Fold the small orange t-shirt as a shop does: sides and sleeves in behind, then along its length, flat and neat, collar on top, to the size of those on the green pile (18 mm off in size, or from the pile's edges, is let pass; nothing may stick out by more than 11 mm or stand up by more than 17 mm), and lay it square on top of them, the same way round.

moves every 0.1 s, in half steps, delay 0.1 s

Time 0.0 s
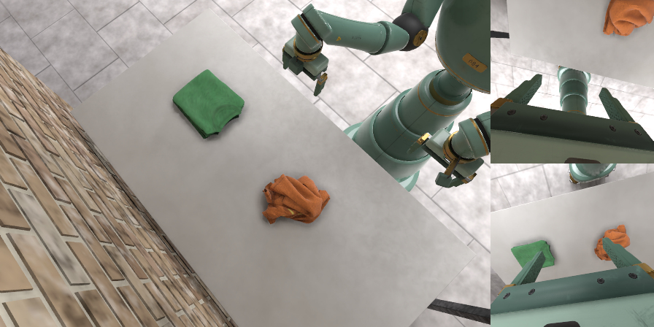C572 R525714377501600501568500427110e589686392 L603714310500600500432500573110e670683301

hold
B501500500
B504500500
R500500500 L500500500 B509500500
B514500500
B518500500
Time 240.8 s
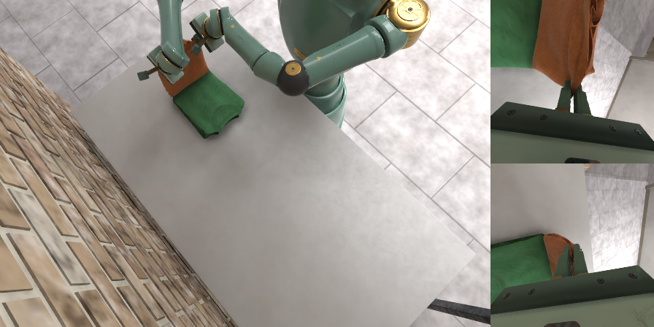C572 R410746408455581537441442557007e434695460 L438746437447578532446439559007e518696367

R517502485 L517504485
R517504485500500502500 L517504485
R517504485 L517504485502500500500
R517504485500498502500 L517506485
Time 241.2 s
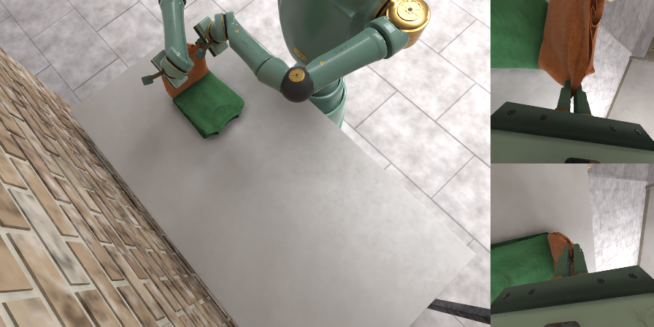C572 R413747405454581537442442557007e436695457 L442747433446578532446439559007e520697363

R515504485500498502500 L515506485502500498500
R515506485500500502500 L515506487
R515506485500500502500 L515506485
R515508485500500502500 L515508485
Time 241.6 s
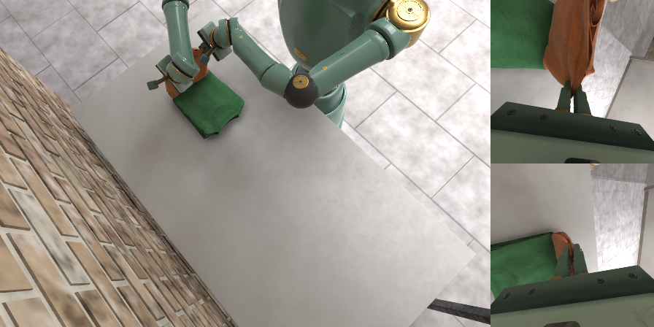C572 R416748401453581536442441556007e437695453 L445748430447578533446439558007e523698359

R517508485 L515508485502502498500
R515508487500500502500 L515508487
R515508487 L515508487
R514508489500498502500 L514510489502500500500
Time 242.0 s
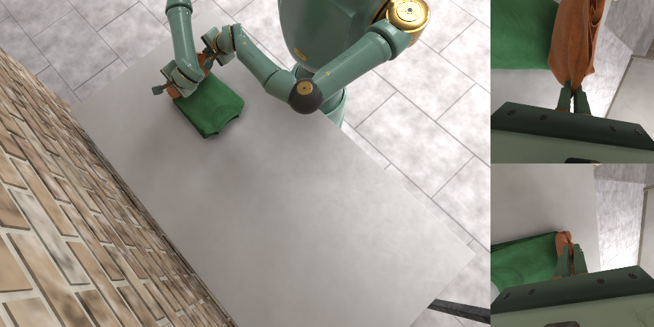C572 R419750398452580536443440557007e440696450 L448750427448578534446439558007e525699355

R514510489500498504500 L515510487
R512510489 L512510489
R510510488 L510508490502500500500
R508506492 L508508492
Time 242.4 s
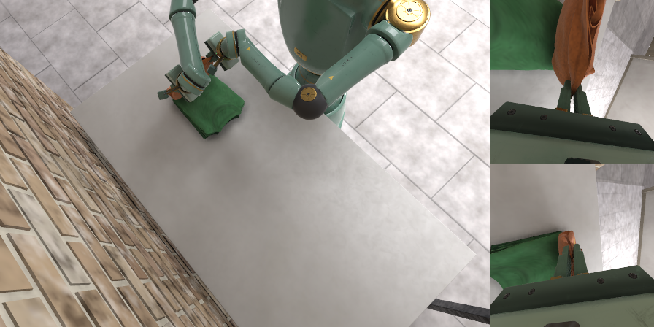C572 R422752395451579536444439556007e441698447 L450752424448578535446438557007e528701352

R508504494 L506506494
R504502498
hold
L502498500
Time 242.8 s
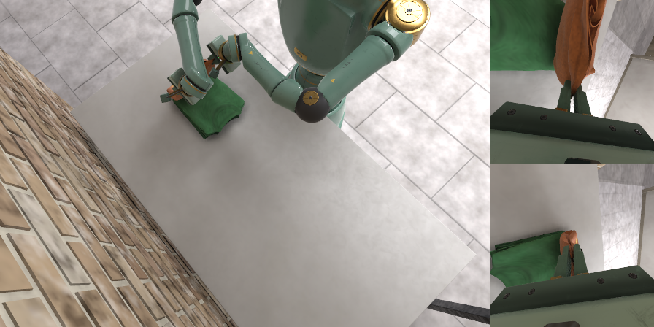C572 R423754394450579536444439556007e443699445 L451754423448578536446438557007e529702351

hold
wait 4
R502496500
hold
hold
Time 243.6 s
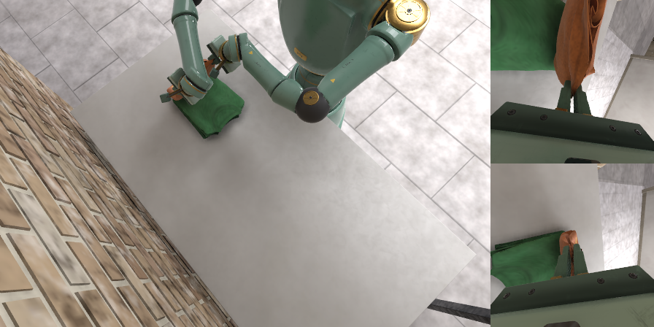C572 R423754394451579536444439556007e443699446 L452754423448578536446438557007e529702351

hold
R500500502
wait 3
R506500496 L504500496
R510502490 L510502492
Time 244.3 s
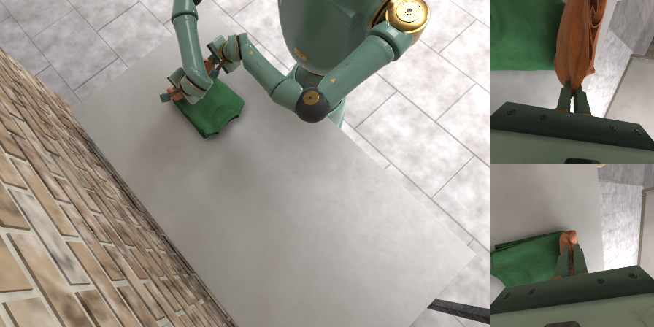C572 R423754394451579536444439556007e442699446 L452754423448578536446438557007e529702351

R515504487 L515506487502500502500
R517506483500500502500 L519508485
R519508483 L519508483
R519508483 L517508485e517500483
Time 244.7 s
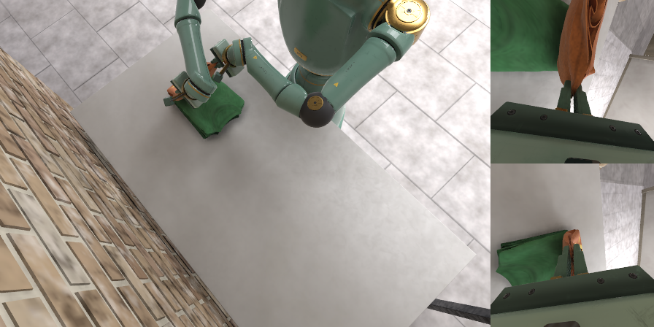C572 R426755391450579536444439556007e445699443 L455755419447577536447437557007e532703348

R517510485 L515510485502500500500e517500483
R515512485 L515512487
R515512487 L515514487
R515514487 L515514487502502502500
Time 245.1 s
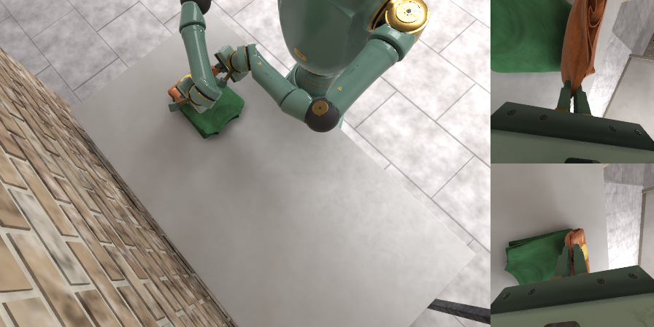C572 R429757388450579536444439556007e448701439 L458758416447577537447437556007e536704345

R512516489500500502500 L515516487
R512518489 L512518489502500500500
R512518489500498502500 L512520491
R512520489500498502500 L512520489
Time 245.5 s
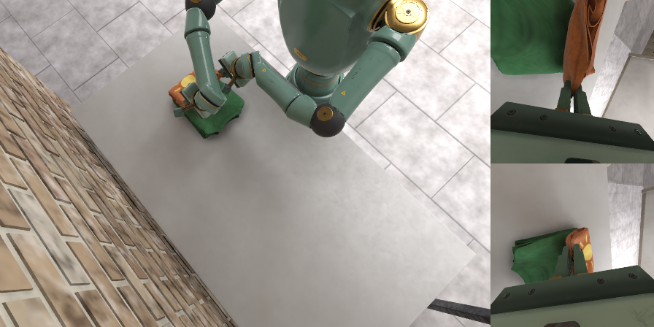C572 R432761385449578536445438556007e451703436 L460761414447576538447435555007e539707342

R510520488 L512522491502500500500
R510520490500500502500 L510522490
R510522490500500502500 L508520490
R508520492 L508520490500502500500
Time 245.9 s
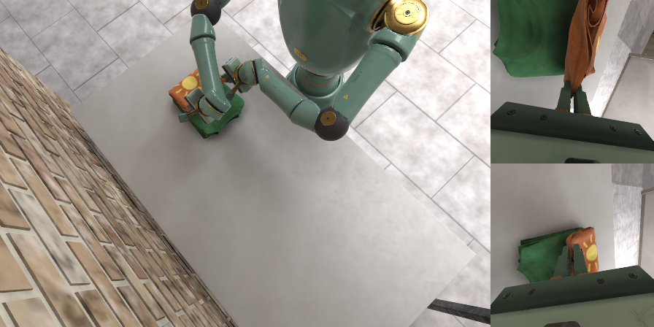C572 R434766383448578536445438556007e455707434 L462766411447576539447435555007e542710341

R510520492 L510522492
R510522492500500502500 L510522492502500498500
R508522492 L508522492
R508522492 L508522492
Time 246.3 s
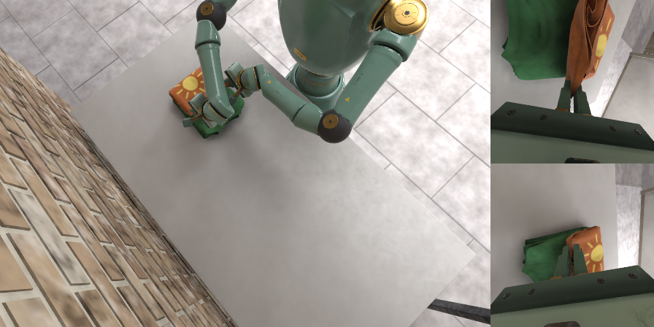C572 R436770381448577536446437556007e459710431 L464771409448576539447435555007e545712340

R506520492 L508520494
R506518494500498502500 L506518494
R504514496 L504514496
R504510498 L504510498
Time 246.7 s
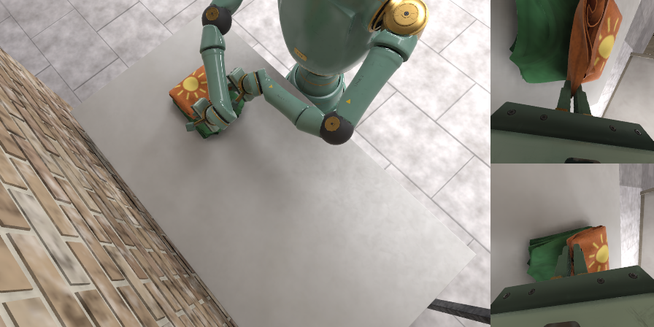C572 R437775380447577536446436555007e462712429 L466775408448576540447435555007e546715340

R502504498
hold
L500500500502500500500
R502498502502500500500
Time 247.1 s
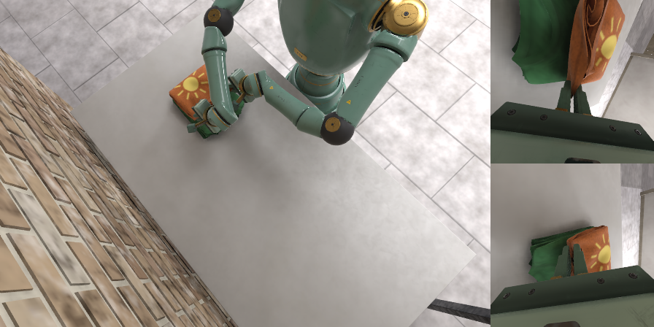C572 R437776379447577536446436555007e464713429 L466776408448576540447435555007e547716340

hold
hold
R500500500
hold
